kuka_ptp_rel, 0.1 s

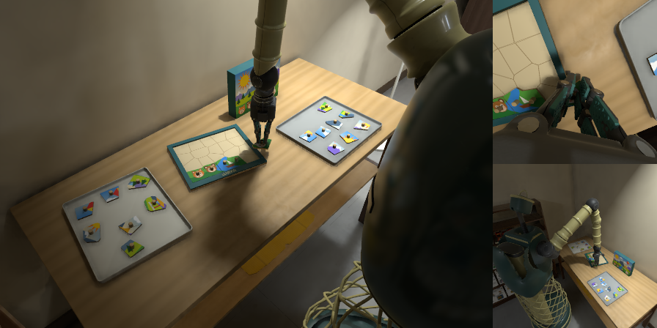R joints 132 24 -19 124 -11 -5 61, 508 -474 75, 0 0 -100, -99 -16 1, 11. Torso joints 703. Base. Camera 307 462 859, 19 -69 -69, -96 -27 0

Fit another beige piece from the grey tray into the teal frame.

PTP_REL {A1 -0.75, A2 -1.11, A3 0.68, A4 -0.30, A5 4.84, A6 -0.05, A7 4.59}
GRIP(0.0)
